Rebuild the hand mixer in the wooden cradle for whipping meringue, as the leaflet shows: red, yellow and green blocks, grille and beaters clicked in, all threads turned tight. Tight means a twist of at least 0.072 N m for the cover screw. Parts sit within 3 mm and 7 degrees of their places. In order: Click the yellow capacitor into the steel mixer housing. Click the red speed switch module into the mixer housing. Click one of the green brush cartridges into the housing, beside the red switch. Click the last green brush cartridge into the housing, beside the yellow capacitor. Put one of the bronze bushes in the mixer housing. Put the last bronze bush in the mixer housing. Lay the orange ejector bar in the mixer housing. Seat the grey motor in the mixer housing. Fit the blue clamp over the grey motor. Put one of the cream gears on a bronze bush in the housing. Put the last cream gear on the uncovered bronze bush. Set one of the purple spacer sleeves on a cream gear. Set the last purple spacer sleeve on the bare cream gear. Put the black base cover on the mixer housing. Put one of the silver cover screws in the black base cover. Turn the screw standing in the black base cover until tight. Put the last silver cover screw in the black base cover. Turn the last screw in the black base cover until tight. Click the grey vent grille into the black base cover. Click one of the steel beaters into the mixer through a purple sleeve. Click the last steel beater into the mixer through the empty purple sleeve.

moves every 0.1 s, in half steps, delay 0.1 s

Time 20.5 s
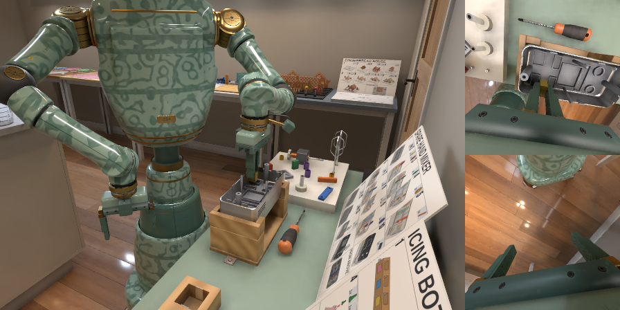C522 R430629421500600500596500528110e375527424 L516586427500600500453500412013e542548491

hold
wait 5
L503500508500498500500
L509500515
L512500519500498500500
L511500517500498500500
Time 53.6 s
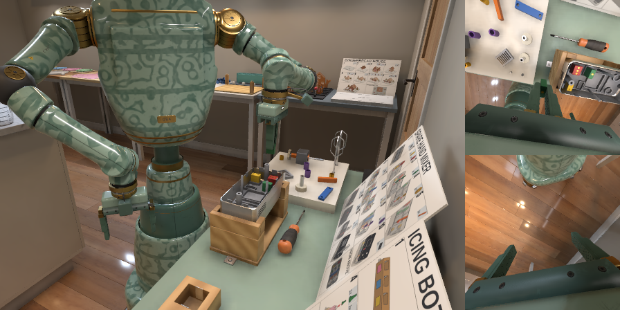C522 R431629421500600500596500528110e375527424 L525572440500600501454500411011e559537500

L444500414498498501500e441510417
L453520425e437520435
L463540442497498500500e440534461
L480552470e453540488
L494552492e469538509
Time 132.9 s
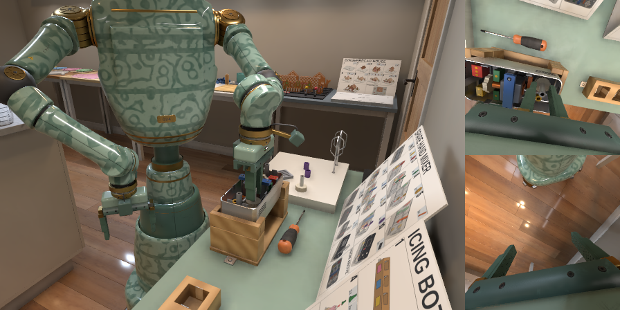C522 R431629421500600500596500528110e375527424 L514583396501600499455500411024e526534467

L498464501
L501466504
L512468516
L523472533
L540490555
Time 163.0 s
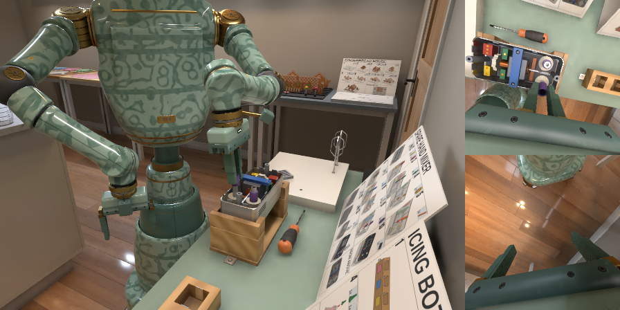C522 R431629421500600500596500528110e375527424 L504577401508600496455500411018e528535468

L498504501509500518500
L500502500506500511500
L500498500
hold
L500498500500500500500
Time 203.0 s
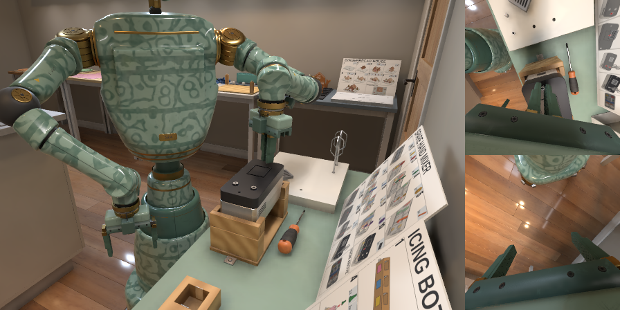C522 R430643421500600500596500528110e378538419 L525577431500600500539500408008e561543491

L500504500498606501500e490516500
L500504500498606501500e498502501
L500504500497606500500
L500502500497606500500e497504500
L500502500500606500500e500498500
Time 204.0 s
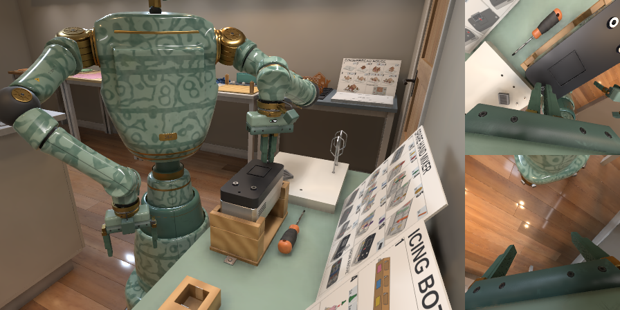C522 R430643421500600500596500528110e378538419 L525577431500600500400500496008e560545490

L500502500498606501500e501496502
L500502500498604501500
L500502500498604501500e498504501
L500502500500606500500
L500502500500598500500
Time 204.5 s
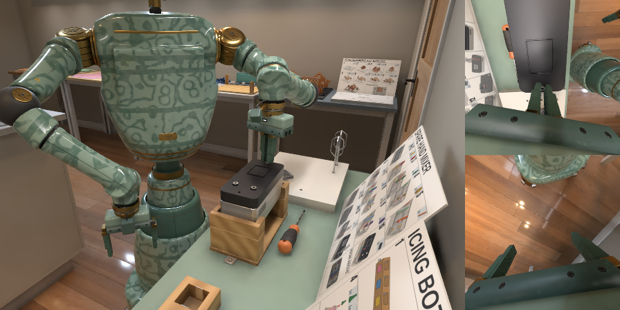C522 R430643421500600500596500528110e378538419 L525577431500600500441500581008e559545490

L500502500498562501500
hold
hold
hold
L500500500500500500500
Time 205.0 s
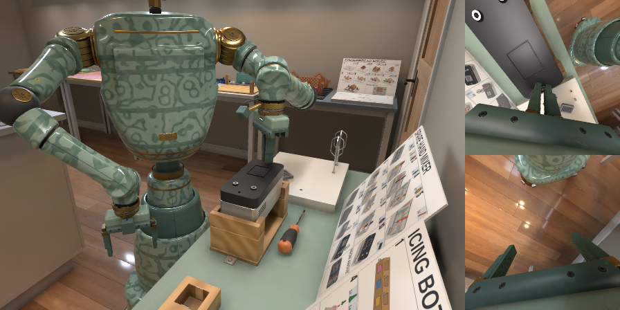C522 R430643420500600500596500528110e378538419 L525577431500600500466500594008e558547491

hold
hold
hold
L500500500500500500509
hold
L498502501
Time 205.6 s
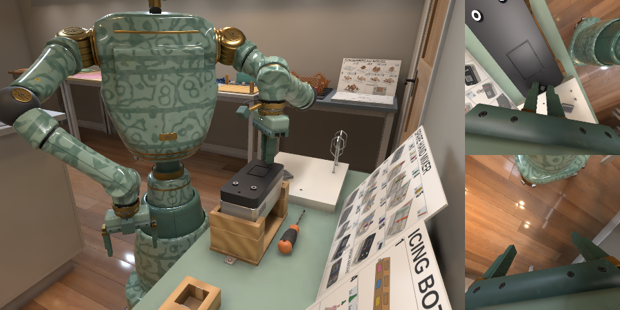C522 R430643420500600500596500528110e378538419 L525578431500600500466500594017e558547491

L498500501500498500500
L498500501500482500500
L500500500500442500500
L501498502502408499500
L501498502502396499500
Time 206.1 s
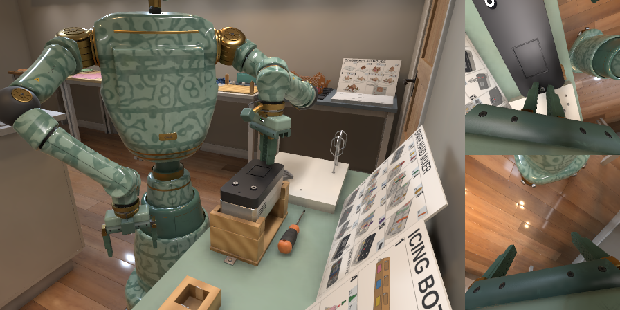C522 R430643420500600500596500528110e378538419 L525578431500600500433500574017e560544491

L500498500500394500500e513478500
L498500501500392500500
L500500500502392499500
L500498500502392499500
L498498501500394500500
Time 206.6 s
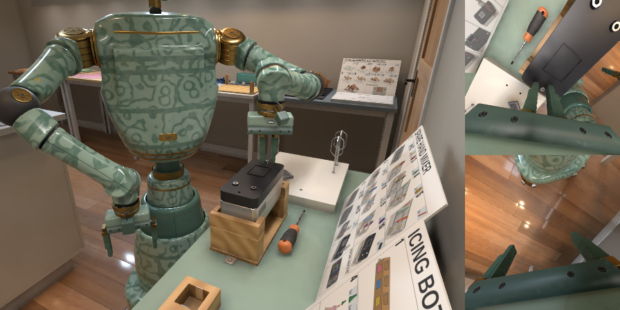C522 R430643420500600500596500528110e378538419 L525578431500600500401500483017e564537490

L500498503500394500500e507484502
L501498502500392500500
L500500500500392500500
L500500500500394500500
L500498500503394500500
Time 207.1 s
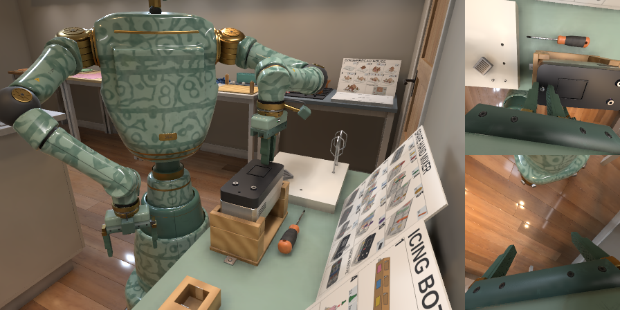C522 R430643420500600500596500528110e378538419 L525578431500600500460500408017e566531491

L500498500503392500500
L498498501500392500500
L498498501500394500500
L500498500500394500500
L500498500502394499500
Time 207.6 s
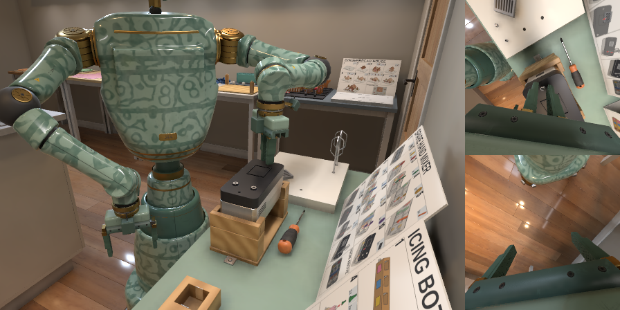C522 R430643420500600500596500528110e378538419 L525578431500600500555500417017e567525490

L501500502503392500500e502488499
L501500502501392502500
L498498501500394500500
L500498500500394500500
L500498500500392500500
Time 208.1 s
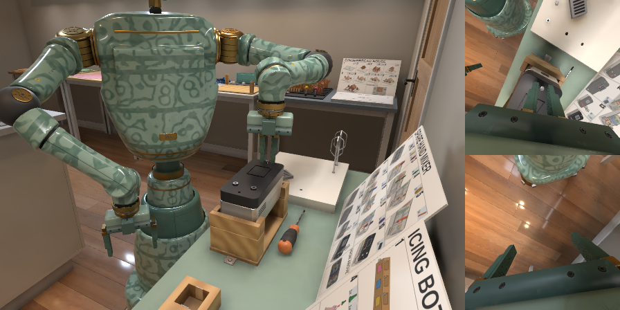C522 R430643420500600500596500528110e378538419 L525578431500600500599500511017e567521490

L501498502502392499500
L498498501502394499500
L498500501500394500500
L500500500500392500500
L501498502500408500500
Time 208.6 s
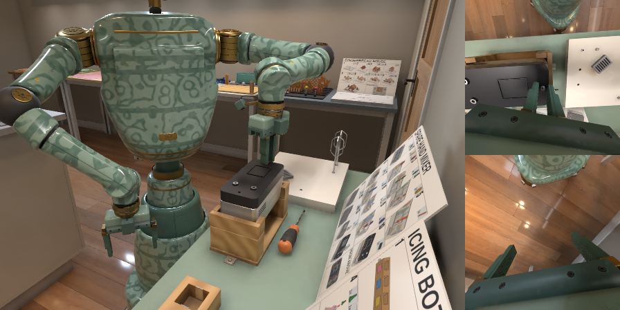C522 R430643420500600500596500528110e378538419 L525578431500600500553500585017e568516489

L498498501500450500500
hold
hold
hold
L501498502500500500483
hold
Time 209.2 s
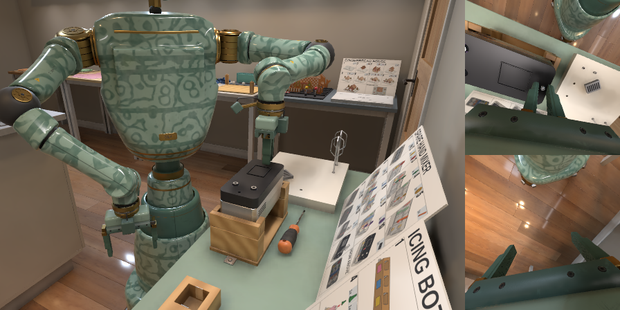C522 R430643420500600500596500528110e378538419 L525578431500600500533500594017e568515489

hold
hold
L500500500500518500500
L500500500498560501500
L500500500498596501500
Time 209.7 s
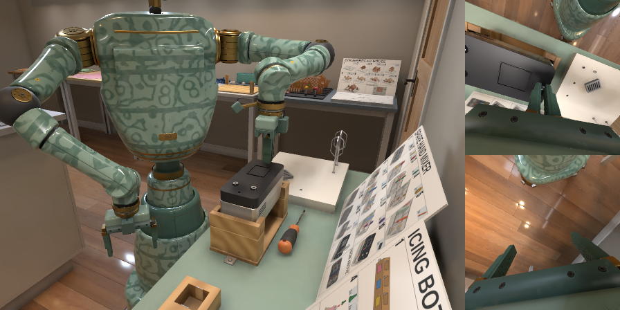C522 R430643420500600500596500528110e378538419 L525578431500600500551500586008e568516489

L500500500500608500500
L500500500500610500500
L500500500498612501500e498526504
L501500502497612500500
L501500502497610500500
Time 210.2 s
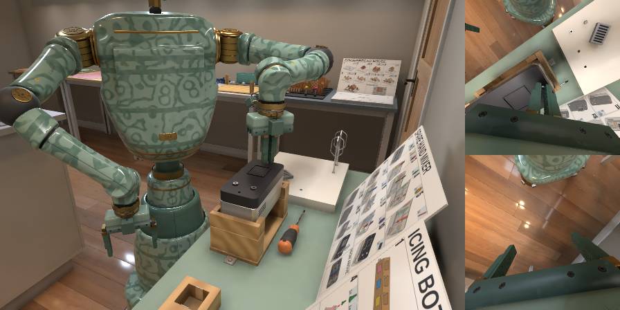C522 R430643420500600500596500528110e378538419 L525578431499600500599501512008e567521490

L501500502500610500500
L501500502500612500500
L501500502499612498500
L501500502497612500500
L501498502497610500500
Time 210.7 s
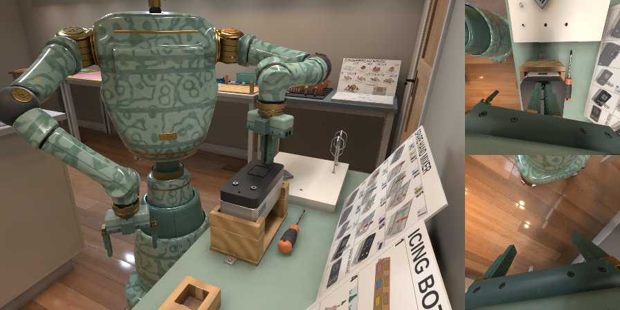C522 R430643420500600500596500528110e378538419 L525578431499600500552501415008e567526490

L501498502499610498500
L503498500499612498500e494524499
L503498500500612500500
L503498500497610500500
L502498499497610500500
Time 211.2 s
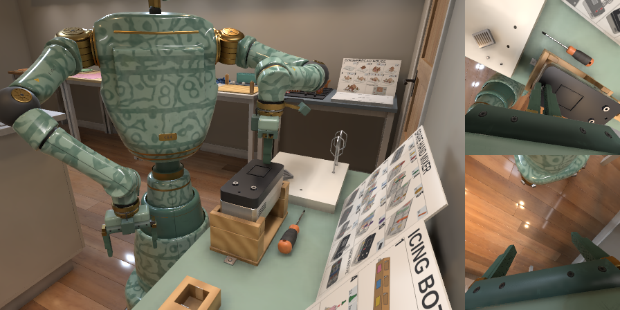C522 R430643420500600500596500528110e378538419 L525578431499600501462501407008e565532490

L502498499497612500500
L502498499497612500500
L502498499497610500500e490528503
L502498499498610501500
L500498500498612501500
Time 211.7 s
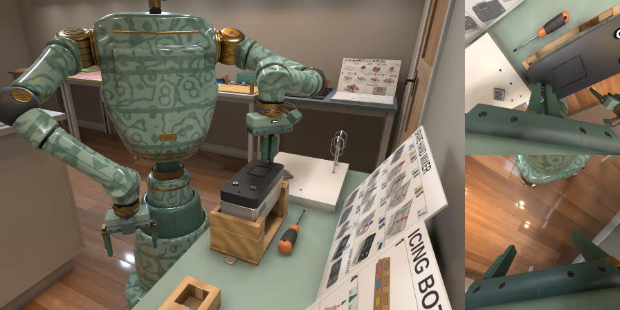C522 R430643420500600500596500528110e378538419 L525578431500600501401500485008e563538491

L500498500497612500500
L499498498497610500500
L499498498498610501500e484532499
L499498498498594501500
L500498500498552501500
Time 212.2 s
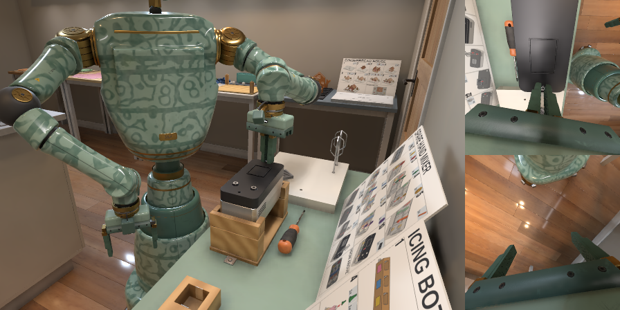C522 R431643421500600500596500528110e378538419 L526578431500600501441500580008e560544491

hold
L498498501500502500500
hold
hold
hold
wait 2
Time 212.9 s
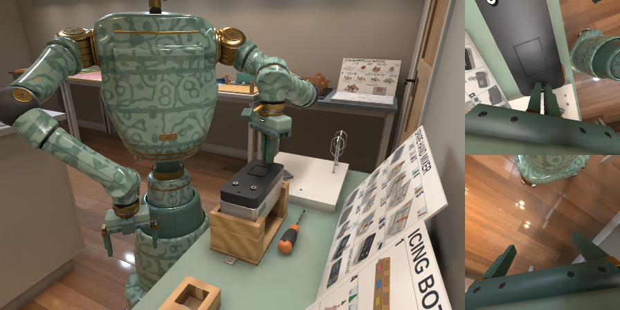C522 R430643420500600500596500528110e378538419 L526578431500600500447500585008e560545491

hold
L498498501500500500510
L498498501500500500509
hold
L498500501
L498500501500482500500
L498500501500440500500
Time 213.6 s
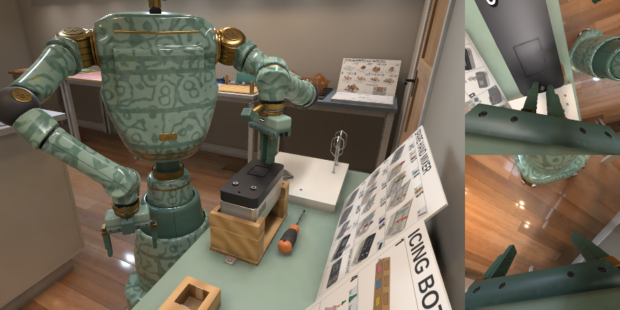C522 R430643420500600500596500528110e378538419 L525578431500600500446500584017e560545491

L500498500500404500500
L503498500500390500500
L501498502500388500500e510478500
L500498500502388499500
L498498501502388499500
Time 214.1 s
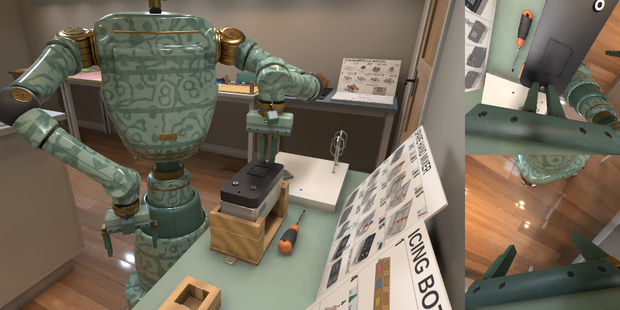C522 R430643420500600500596500528110e378538419 L525578431500600500400500509017e563538491

L500500500500388500500
L501500502500388500500
L501498502501390502500
L498498501501390502500
L500498500502388499500e503484498
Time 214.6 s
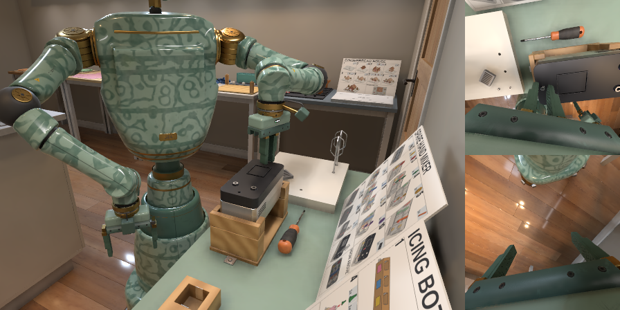C522 R430643420500600500596500528110e378538419 L525578431499600500450500413017e566531491

L500498500502388499500
L498498501502388499500
L498498501500388500500
L500498500500388500500
L501500502501388502500
